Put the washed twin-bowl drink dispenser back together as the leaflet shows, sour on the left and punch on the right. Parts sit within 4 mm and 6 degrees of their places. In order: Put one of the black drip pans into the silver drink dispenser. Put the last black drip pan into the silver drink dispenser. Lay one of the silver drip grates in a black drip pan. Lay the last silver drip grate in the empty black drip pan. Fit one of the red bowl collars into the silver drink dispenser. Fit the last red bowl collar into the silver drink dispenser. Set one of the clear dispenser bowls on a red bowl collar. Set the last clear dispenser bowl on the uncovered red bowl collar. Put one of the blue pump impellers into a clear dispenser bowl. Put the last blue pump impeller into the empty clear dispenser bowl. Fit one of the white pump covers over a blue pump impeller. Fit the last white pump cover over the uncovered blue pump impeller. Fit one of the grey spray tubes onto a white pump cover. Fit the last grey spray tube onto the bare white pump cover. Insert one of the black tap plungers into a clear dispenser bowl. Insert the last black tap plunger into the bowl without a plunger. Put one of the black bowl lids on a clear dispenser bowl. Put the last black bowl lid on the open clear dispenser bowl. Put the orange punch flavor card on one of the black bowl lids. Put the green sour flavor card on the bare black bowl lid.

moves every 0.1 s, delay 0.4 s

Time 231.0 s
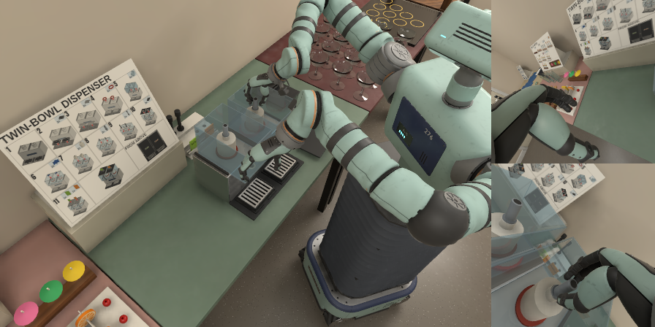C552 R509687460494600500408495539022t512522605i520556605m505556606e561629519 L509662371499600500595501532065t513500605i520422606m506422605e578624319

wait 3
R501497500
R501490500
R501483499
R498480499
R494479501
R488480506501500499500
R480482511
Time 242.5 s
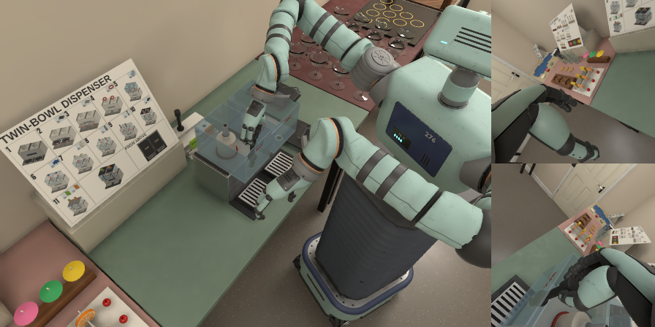C552 R506682415500600500439500421015t513527604i520553605m505555605e538631505 L517662347499600500587501550065t513500605i520422606m506422605e595624310

R501501501498500501500
R501503501
hold
hold
hold
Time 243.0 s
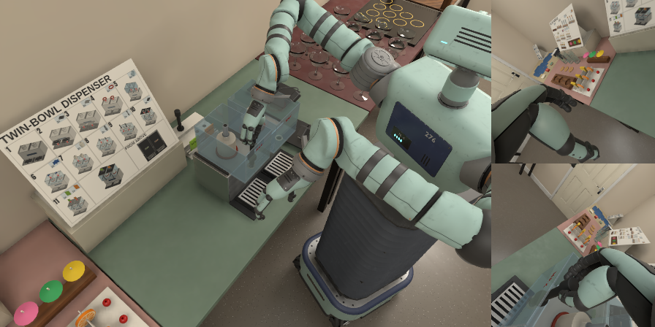C552 R506682415499600499439498421015t513527604i520553605m505555605e539631506 L517662347499600500587501550065t513500605i520422606m506422605e595624310

R502499499500500501500
hold
R502500500
R502502500
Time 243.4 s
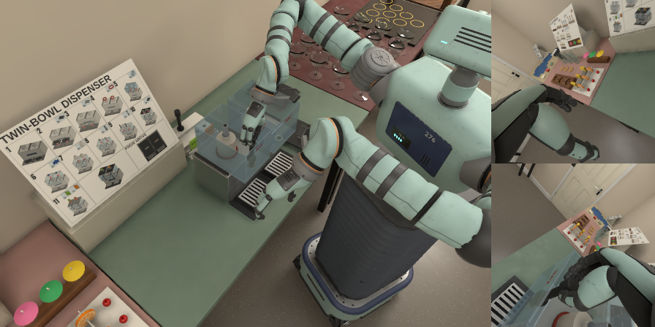C552 R505684416499600498439497421015t513527604i520553605m505555605e539632506 L517662347499600500587501550065t513500605i520422606m506422605e595624310

R502503500
R502503499
R501503499
R501503500
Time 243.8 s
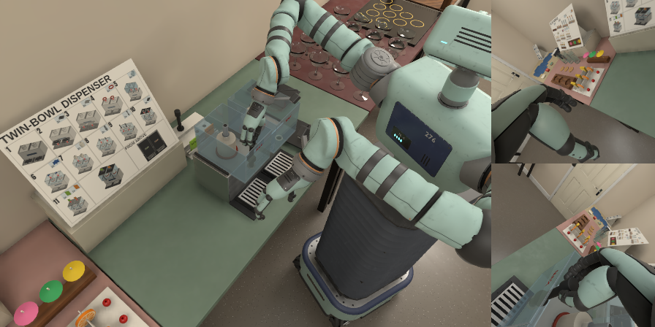C552 R506684415498600498439497421015t513527604i520553605m505555605e539632506 L517662347499600500587501550065t513500605i520422606m506422605e595624310

R502503500
R502503500
R501503499
R501503499
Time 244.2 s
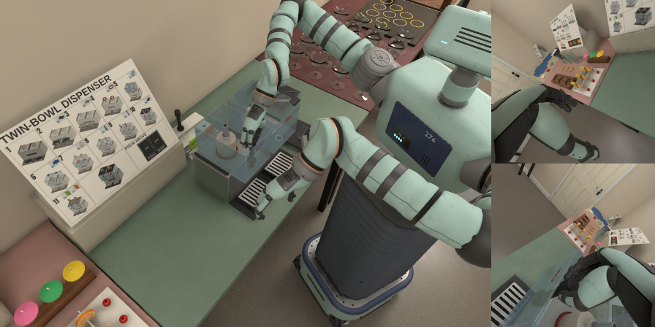C552 R506686415498600498439497421015t513527604i520553605m505555605e538633506 L517662347499600500587501550065t513500605i520422606m506422605e595624310

R502503500
R502503500
R501503499
R501503499
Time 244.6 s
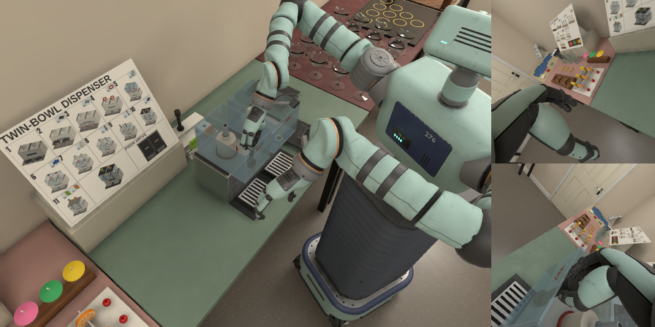C552 R506688415498600498439497421015t513527604i520553605m505555605e538633506 L517662347499600500587501550065t513500605i520422606m506422605e595624310

R502502499
hold
hold
hold
